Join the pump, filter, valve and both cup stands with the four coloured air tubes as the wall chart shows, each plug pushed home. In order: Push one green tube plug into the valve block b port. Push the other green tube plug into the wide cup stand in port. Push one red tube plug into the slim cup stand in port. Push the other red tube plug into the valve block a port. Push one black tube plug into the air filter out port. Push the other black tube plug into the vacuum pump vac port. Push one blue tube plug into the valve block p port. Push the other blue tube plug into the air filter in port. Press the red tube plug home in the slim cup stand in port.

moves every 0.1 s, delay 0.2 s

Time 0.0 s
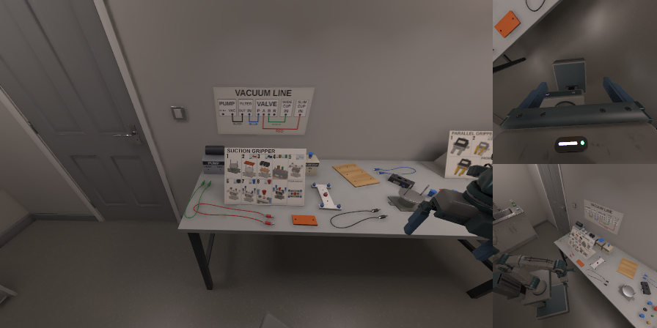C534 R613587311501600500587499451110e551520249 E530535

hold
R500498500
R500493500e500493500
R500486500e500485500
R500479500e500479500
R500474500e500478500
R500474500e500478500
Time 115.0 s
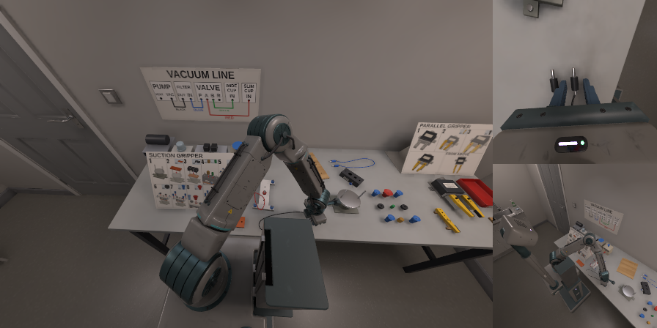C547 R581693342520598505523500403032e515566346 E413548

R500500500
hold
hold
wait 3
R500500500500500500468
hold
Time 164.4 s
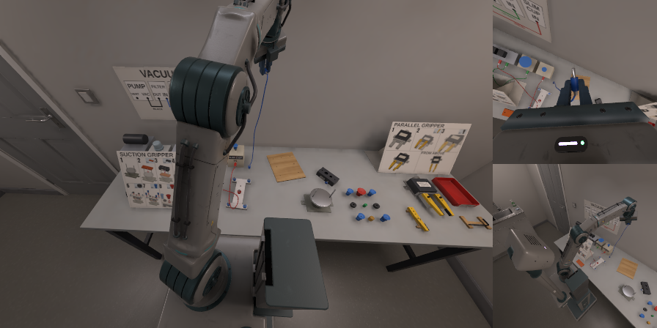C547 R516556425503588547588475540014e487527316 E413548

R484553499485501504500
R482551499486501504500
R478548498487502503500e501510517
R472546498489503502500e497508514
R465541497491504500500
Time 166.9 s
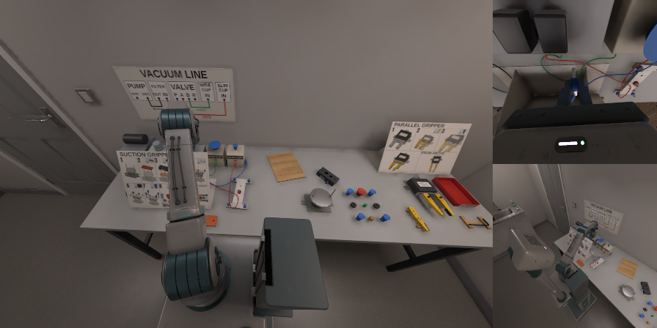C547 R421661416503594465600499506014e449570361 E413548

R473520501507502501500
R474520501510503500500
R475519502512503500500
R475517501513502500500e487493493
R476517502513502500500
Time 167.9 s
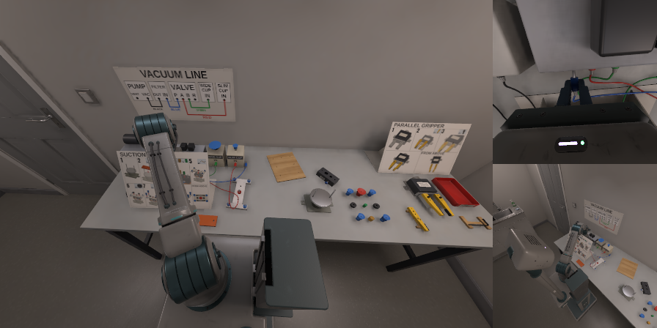C547 R395681417500600500600500497014e432572356 E413548

hold
R500499500
hold
hold
R501501503500501500500
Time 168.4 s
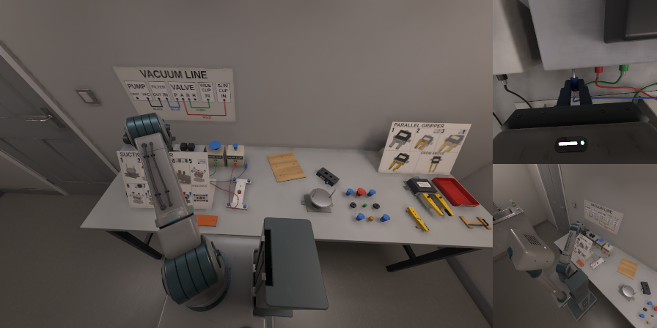C547 R393684417500600508600500497014e428571353 E413548

R501501506501501499500
R501501507502501499500
R500500505503500500500
R500500503
hold
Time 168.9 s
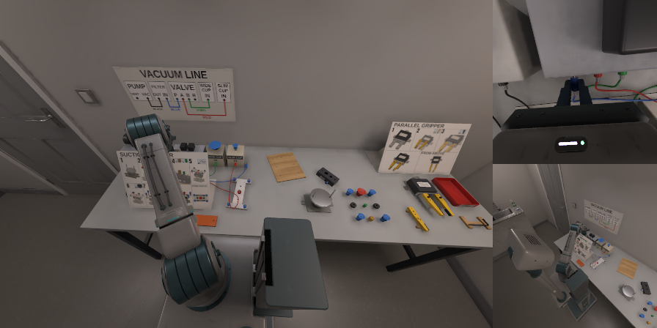C547 R394684420501599510600500496014e428572354 E413548

hold
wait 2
R500500501501500500500
R500500503502500500500
R500500504502500500500
R500501505503500500500
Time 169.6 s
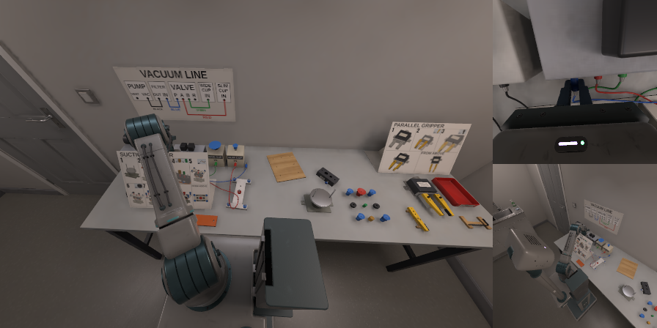C547 R394684420501599512600500496014e428572353 E413548

R501501505503500500500
R501501506503500500500
R501501506
R501501507502500500500
R500501508502500500500
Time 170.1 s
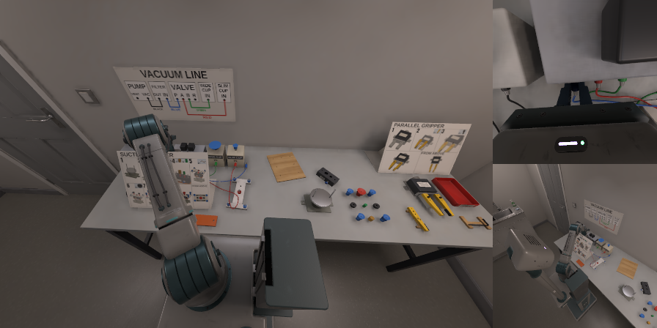C547 R394684423500599517600500496014e427572353 E413548

R500501507
R500501508
R501501510501500500500
R501501510502500500500
R501501511
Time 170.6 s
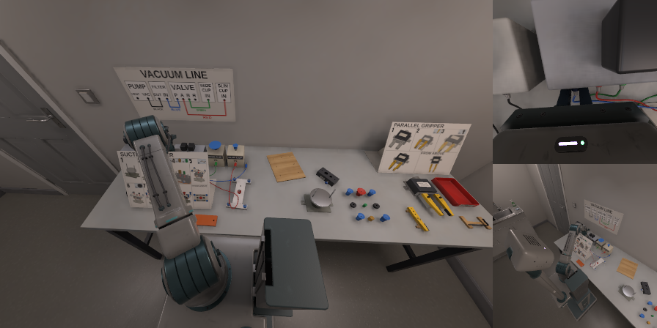C547 R394685425501598517600500496014e426573354 E413548

hold
hold
R500500503
R501500499500500501500
R500500498
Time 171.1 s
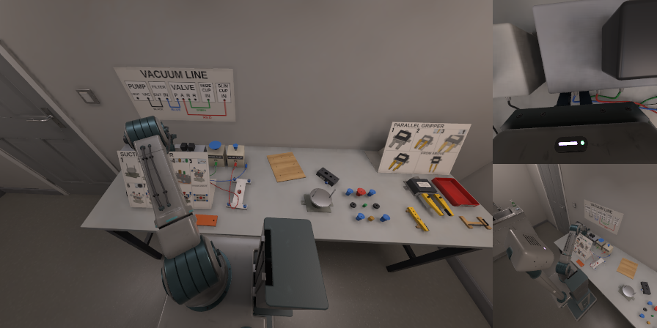C547 R394685426501598518600500496014e426574354 E413548

hold
hold
R501500498499501499513
hold
hold
R500500498500500500500
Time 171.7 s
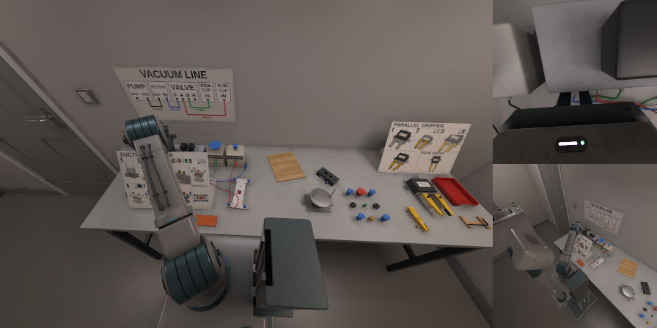C547 R394685425500598518600500496014e427573353 E413548

hold
R500500500
R501496499499500500500
R503489496
R507482494496501501500
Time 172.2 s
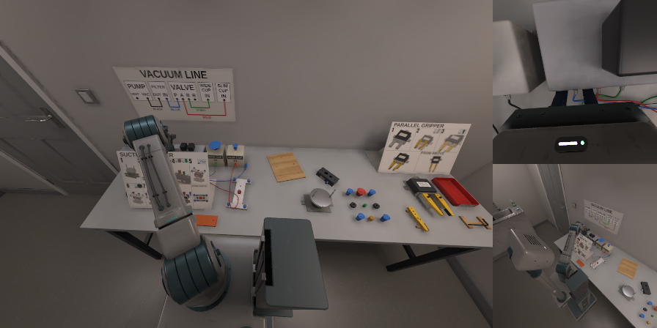C547 R394685425501598518600500496027e426573353 E413548

R512478494492502501500
R518478497489502501500
R523479498487502502500
R526482498487502502500
R527485499490502502500
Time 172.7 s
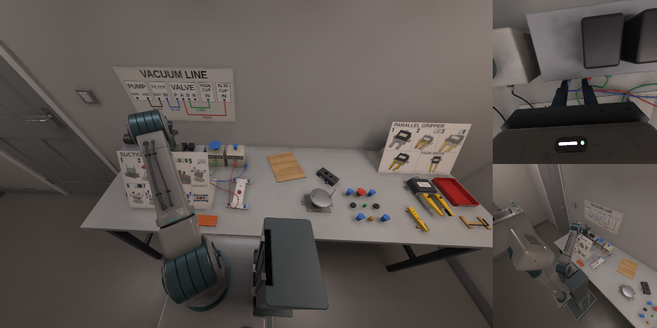C547 R399676423500600508600500494027e432568354 E413548

R527489499493501501500
R529491499495501501500
R529493499496502501500
R529494499497502500500
R529496498498501500495
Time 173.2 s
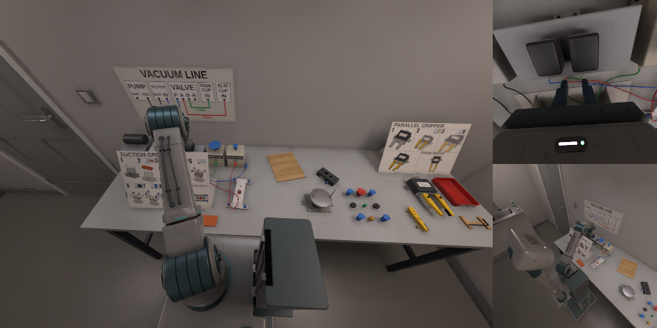C547 R413669422497600492600502491027e444566357 E413548

R531496498499501500500
R532496499500502500500
R532496499
R532497499500502500500e519493498
R533497499e520494498
